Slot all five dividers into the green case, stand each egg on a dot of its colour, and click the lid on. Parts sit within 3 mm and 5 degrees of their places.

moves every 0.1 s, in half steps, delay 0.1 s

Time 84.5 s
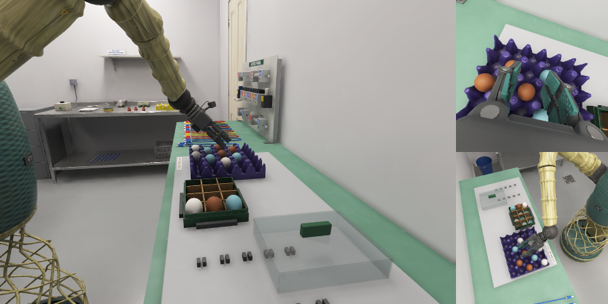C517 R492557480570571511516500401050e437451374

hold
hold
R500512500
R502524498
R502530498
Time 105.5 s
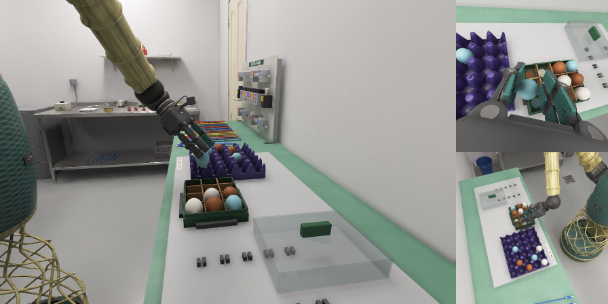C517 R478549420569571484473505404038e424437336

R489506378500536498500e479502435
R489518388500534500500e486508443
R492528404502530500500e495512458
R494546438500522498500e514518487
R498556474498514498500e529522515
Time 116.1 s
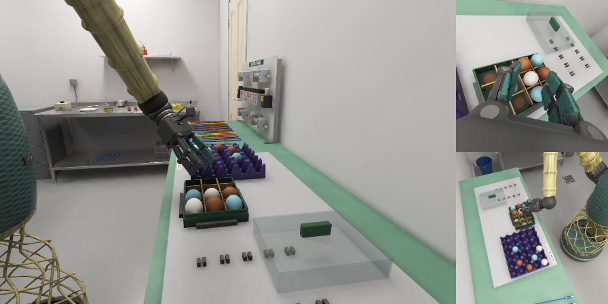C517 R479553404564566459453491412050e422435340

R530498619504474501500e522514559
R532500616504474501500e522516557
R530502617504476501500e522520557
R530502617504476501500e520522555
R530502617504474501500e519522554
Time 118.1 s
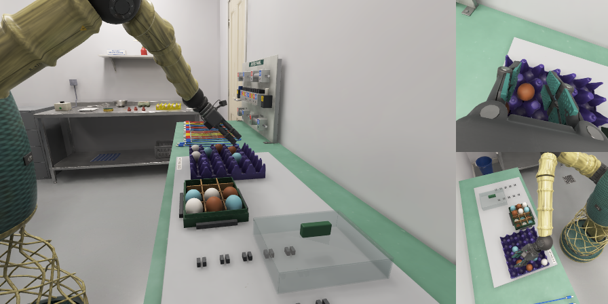C517 R503557494570571511516500401050e439457386

R500512500
R500524498
R500530500
R500530500
R498526500
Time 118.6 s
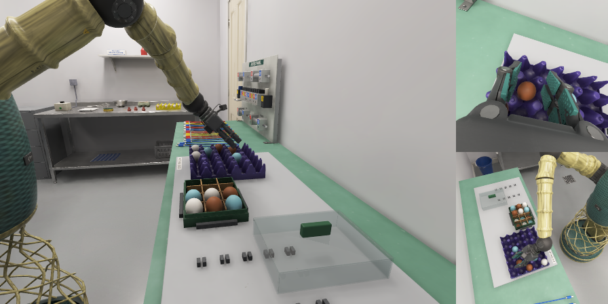C517 R503562494570571511517500401050e439459388

R498520500
Re508510497
R500502500
hold
hold
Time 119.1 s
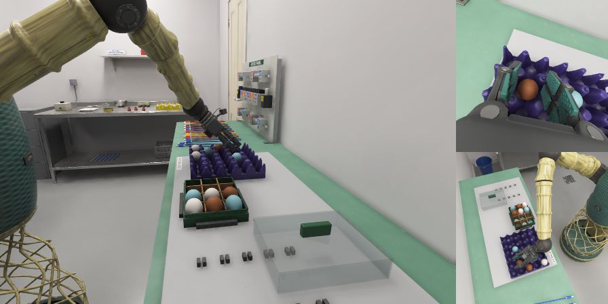C517 R503565493570571511516500401050e441461389

R498500500500500502486
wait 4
R500500500500500500496
hold
hold
R500476500
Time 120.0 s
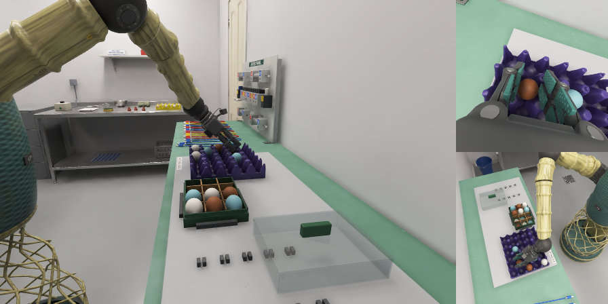C517 R503565493569571512517500401039e441461388

R500450500
R500426500e482466481
R497420492e481464475
R486446456500510500500e481462461
R471478414502520500500e483460448
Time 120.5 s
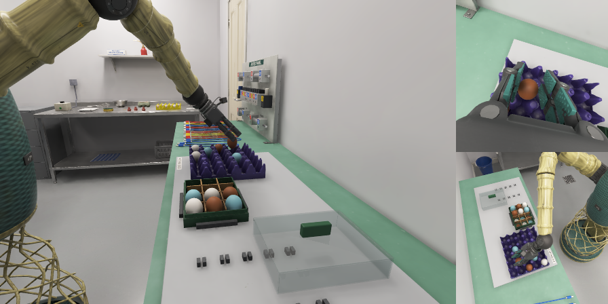C517 R503552493569571512516500401039e437455384

R463494389502528500500e483462438
R461498379502530500500e481464436
R461502377500530500500e479466437
R461500377500530500500e479468435
R459500377502532502500e479472435
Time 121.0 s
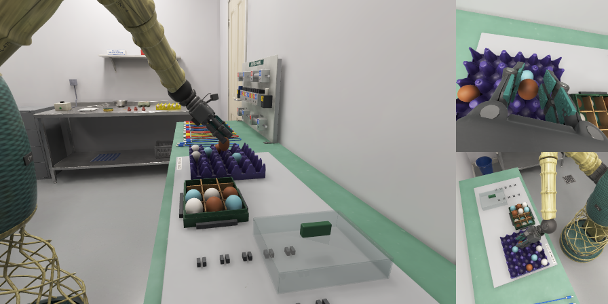C517 R494549464571570497494503400039e432444367

R460500375502532502500e478474433
R460500375500530500500e476478433
R458500375500532500500e476480433
R459502377500532500500e476484431
R461504379500530500500e476488431
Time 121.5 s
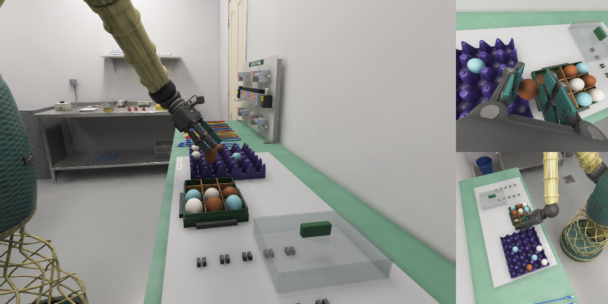C517 R483549431568571480466505406039e426438348

R462514383502530500500e479494437
R464524397502528498500e487500449
R476544431500520498500e507512481
R488558466498514500500e524520510
R496556489e528522522
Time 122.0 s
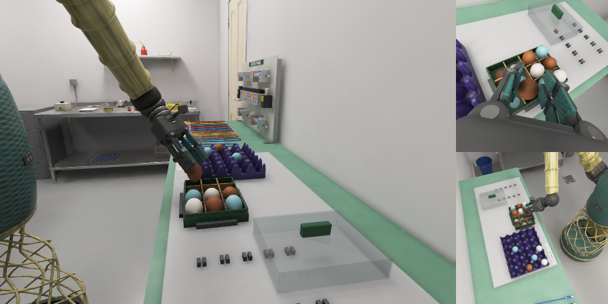C517 R474553404562571467446508416039e423437333

R500542498e523518518
R498528500
R498522500
R498512498
hold
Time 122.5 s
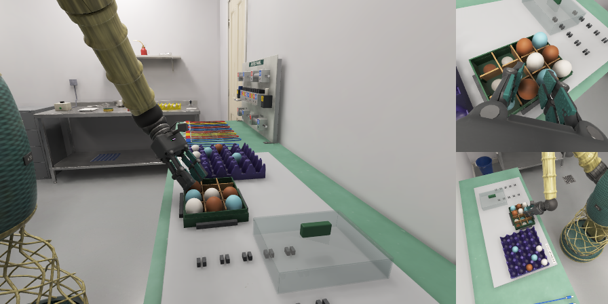C517 R473566401561571463443507418039e428442338

R498500498
hold
hold
R500500500500500500511
hold
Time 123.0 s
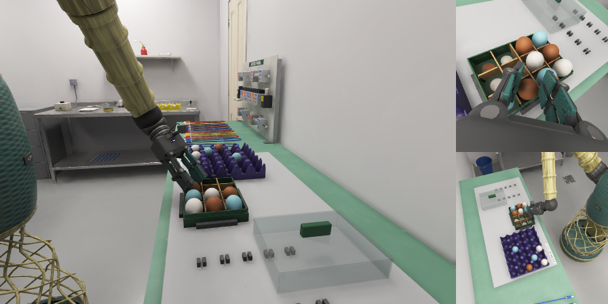C517 R473566401561571463443507418039e428442338

hold
hold
hold
hold
R498476500
R501452506500498500500e476480478
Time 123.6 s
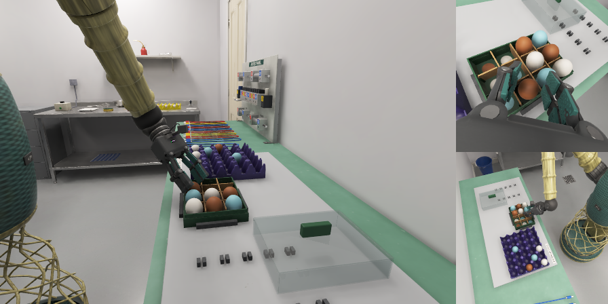C517 R473566401560571463443507418050e428442338

R514438532500488500500e477480486
R533444563498476500500e487484504
R548464593496468503500e503496530
R555484610496464503500e518508548
R558494616498464500500e526516556
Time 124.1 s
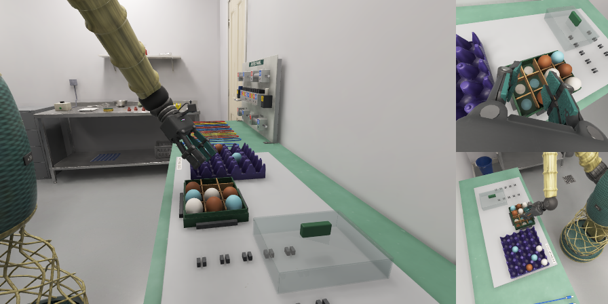C517 R481553416565571474459505409050e425438338

R559498618498462500500e528522556
R559502618498462500500e529526554
R559502618500462500500e529528554
R558504616500462498500e529530552
R555506610498464498500e529534550
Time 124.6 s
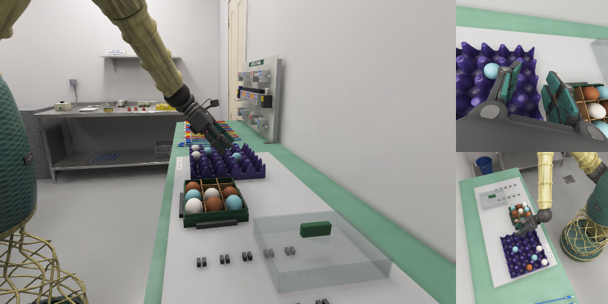C517 R497552448570571495492502400050e432443354

R547510596498468498500e525534542
R537514577500474498500e522530533
R525518549502480500500
R513518528502488500500
R504514511
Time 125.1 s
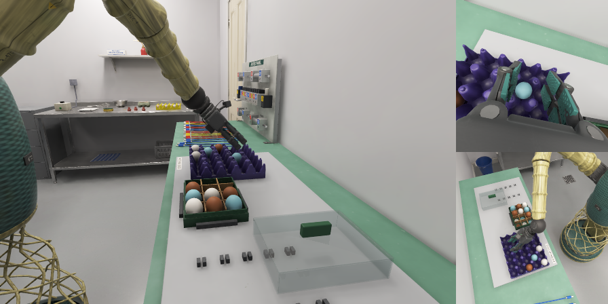C517 R507555468570571510514500401050e438452365

R501504504500498498500
hold
hold
hold
hold
hold
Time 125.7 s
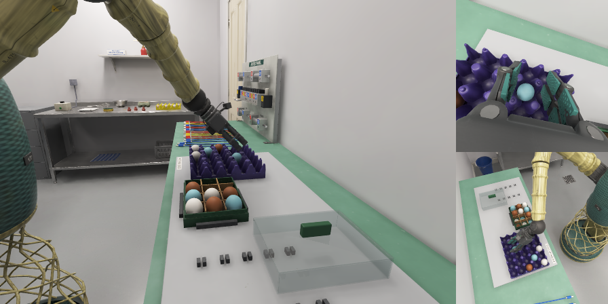C517 R508557469570571512517500401050e439453366

R500512500
R500526500
R500530500
R498528500e513516502
R498524500
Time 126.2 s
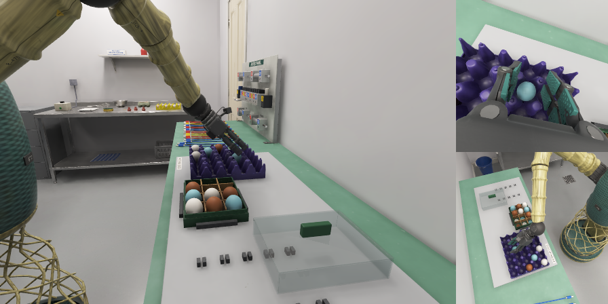C517 R508562469570571511517500401050e440454368

R500520500
hold
R498502500
R498500500
R500500500500500502486
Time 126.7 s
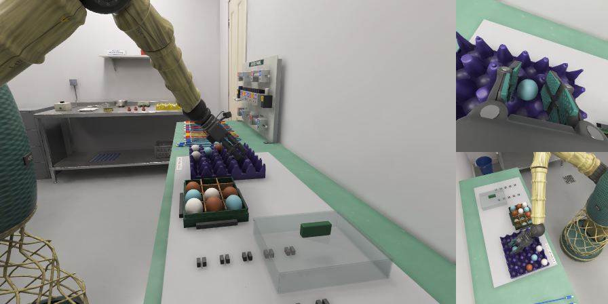C517 R507565469570571512517500401050e442457368

hold
hold
hold
hold
hold
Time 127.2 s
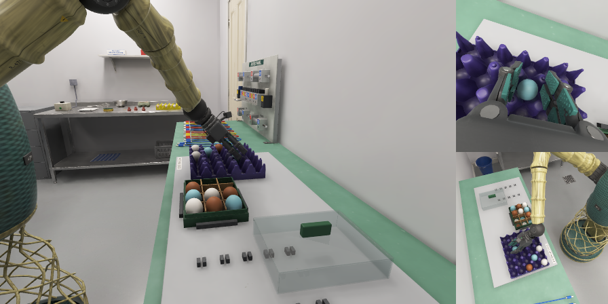C517 R508565469569571512517500401041e442457368

hold
hold
R498500500500500500494
hold
hold
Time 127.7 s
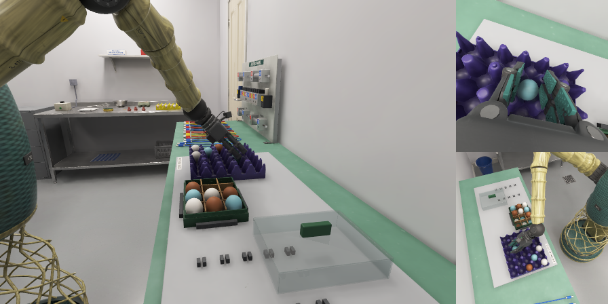C517 R508565469569571512517500401040e442457368

R500478500
R500452500e485478486
R498424500e478468477
R497418492500502500500e473462474
R486444454502516500500e474464464
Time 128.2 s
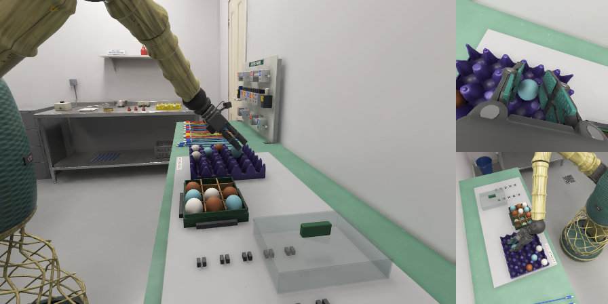C517 R507554469569571512517500401040e439452365

R471480412502530500500e476468453
R462498385502536500500e477470447
R461500377502540500500e474470446
R459500377502542500500e475474447
R458500375502544500500e474478446
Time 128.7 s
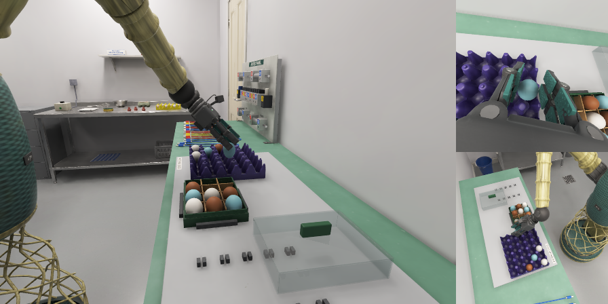C517 R499549443571571494488503401040e432443352

R458502375502544500500e474480446
R458504375502542500500e477484447
R460512383502540500500e481490450
R466524396500538500500e490498463
R478546429500530500500e506512489
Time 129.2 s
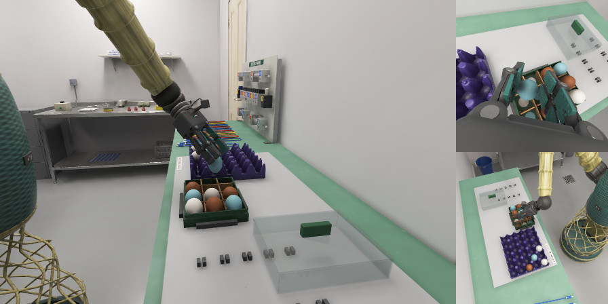C517 R488551411564571471453507412040e425439337

R488558464500518498500e522520512
R494556487e526522520
R498544498
R498530500
R498522500
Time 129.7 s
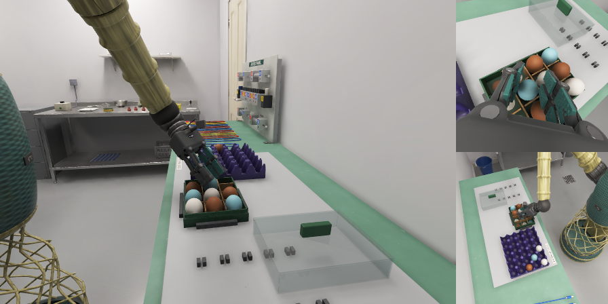C517 R485564403561570464443507418040e430443338

R498512498
hold
R497500496
R500500498
hold
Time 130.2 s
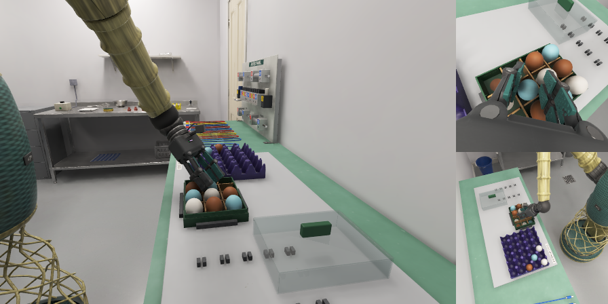C517 R485566403561570464443508418040e431444339

hold
R500500500500502500510
hold
hold
hold
hold
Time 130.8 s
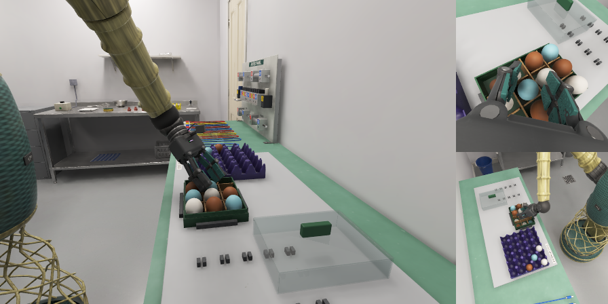C517 R485566403561571464442508419050e431444339

hold
R498476502e490492488
R497452507500498500500e479480481
R491438530498488502500e472472491
R484440560498478502500e475470508
R478458595498470500500e486478535
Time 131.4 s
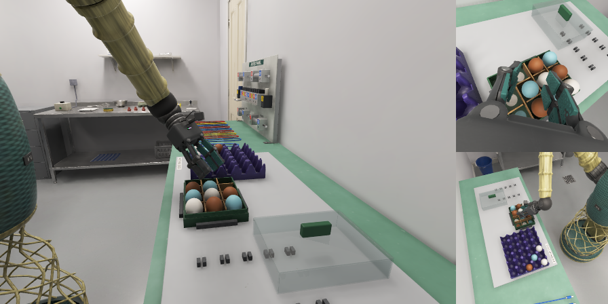C517 R484556407562571467448507415050e427441336

R471480617496464501500e498488557
R469494625496462503500e504494568
R467498627498462502500e506498570
R467500625498462500500e508502570
R467502625498462500500e506506570
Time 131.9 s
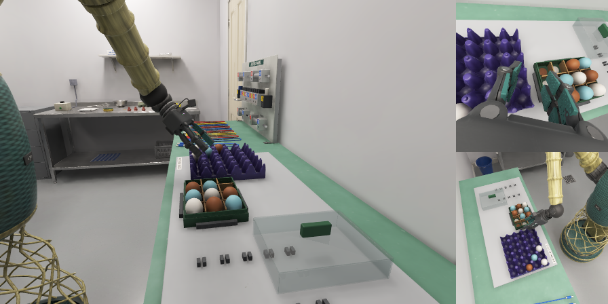C517 R476552439569571487478503402050e426437351

R468504623498462500500e506508568
R469506617498464500500e507512564
R473512602498470500500e508514558
R477518581498474500500e510516547
R487520553500480500500
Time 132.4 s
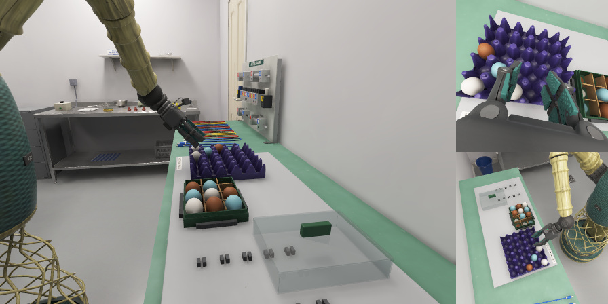C517 R469553467570571505507500400050e427439370

R493522528502488500500
R497516509502494500500
hold
R500500500
hold
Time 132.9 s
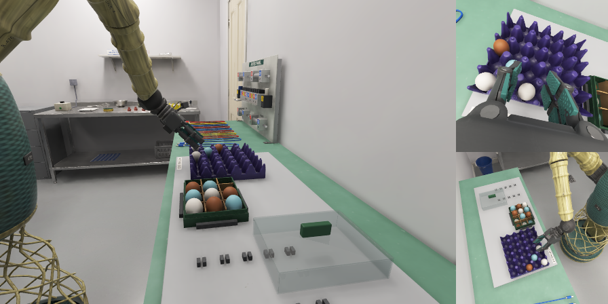C517 R467557475570571512517500401050e429442375

hold
R500512500
R502524498
R502530498
R500528500e514518510
R498524500
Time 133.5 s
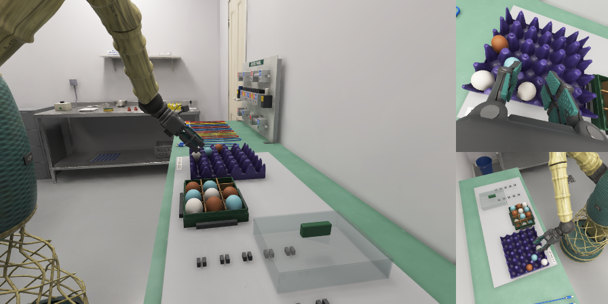C517 R467561474570571512517500401050e430443377

R500520500
hold
hold
R498500500
R498500500500500500486
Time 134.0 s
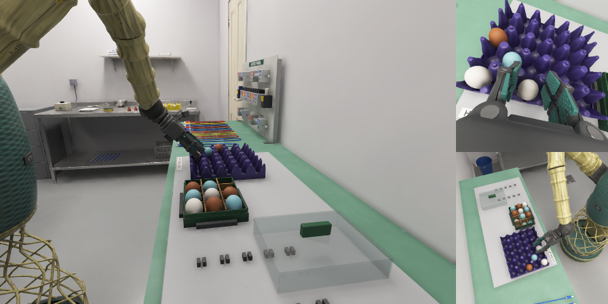C517 R467565474570571512517500401050e432446378

hold
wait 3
R500500500500500500497
hold
hold
R500478500
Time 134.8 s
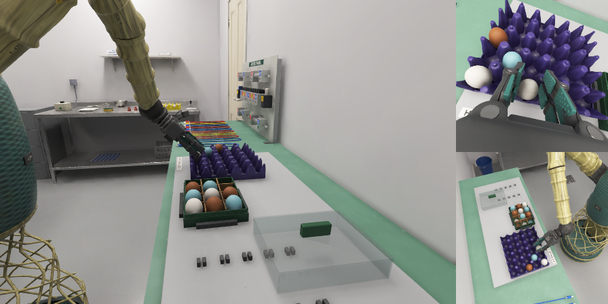C517 R467566474570571512517500401038e432446378

R500454500e484478480
R500430500e477470471
R503424493500502500500e474466466
R516444463500512500500e480474457
R533474430500522500500e492486451
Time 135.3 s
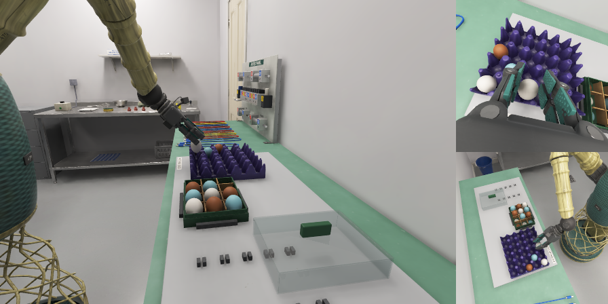C517 R467553474570571512516500401038e427440372

R545494405502530502500e499494445
R551498392504534501500e500496441
R548498388502536500500e502500441
R548498386502536498500e500502441
R550500388502536498500e500504443
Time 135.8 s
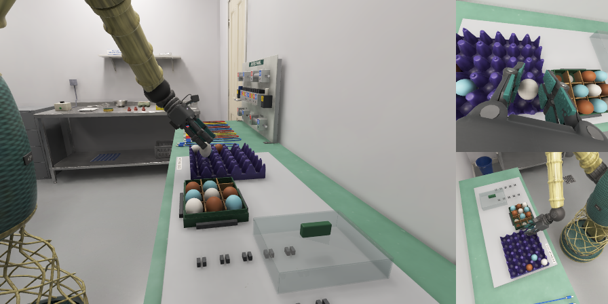C517 R480549446570571492486503401038e427438356

R550502386502538500500e501506445
R550502386502538500500e501506447
R548506390502536498500e502510451
R544516399502534498500e505514461
R538528412500530498500e511520472
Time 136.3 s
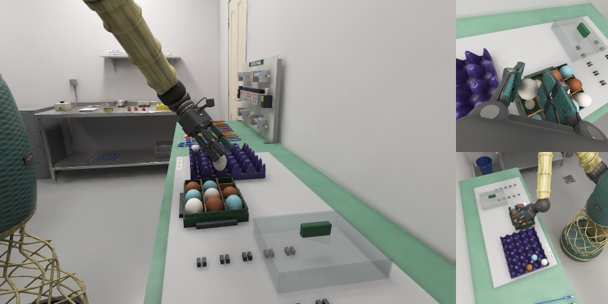C517 R493550415564571472454506411038e427440341

R525544447500520498500e519522495
R510556478500512498500e527524514
R501550496e524522520
R498538500e517516515
R498526500e512512510
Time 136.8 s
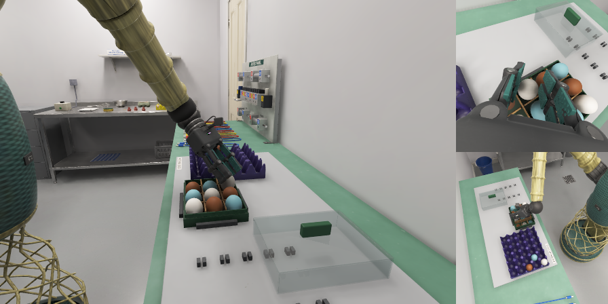C517 R498563405561571464443507418038e432446339

R500518500
R498510500
R496504499
hold
hold
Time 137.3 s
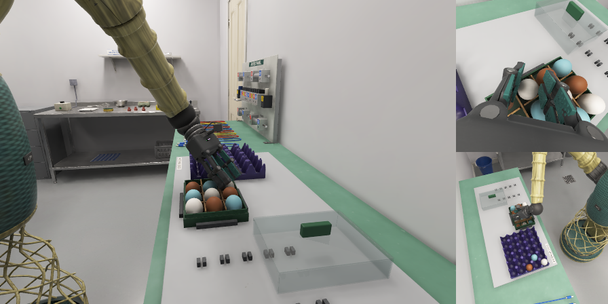C517 R497566405561571464443507418038e434447341

R500502498500500500511
hold
R500500500
hold
hold
